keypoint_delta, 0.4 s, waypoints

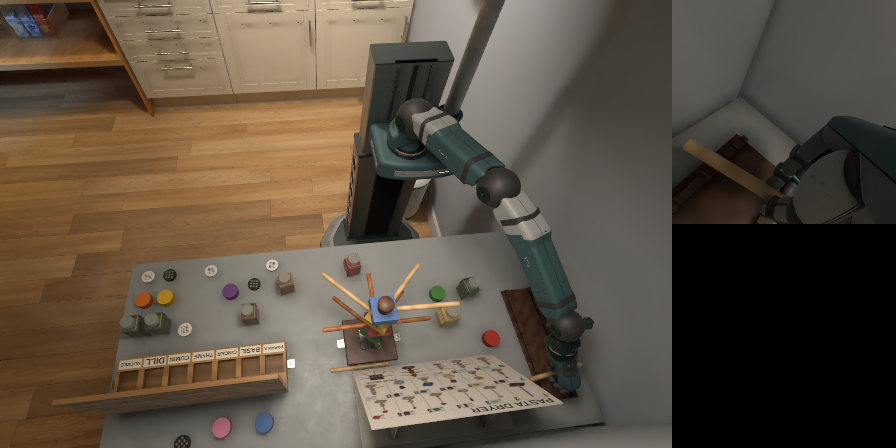R 634 1046 153, 14 98 15, 21 11 -97, 6, tips 15 35 125, 22 56 126, 5 57 125. Base. Camera 1115, 3 86 51, 100 -3 0

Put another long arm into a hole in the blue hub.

R427418576429495505435499522t503520493i499486494m500495498 B500500500
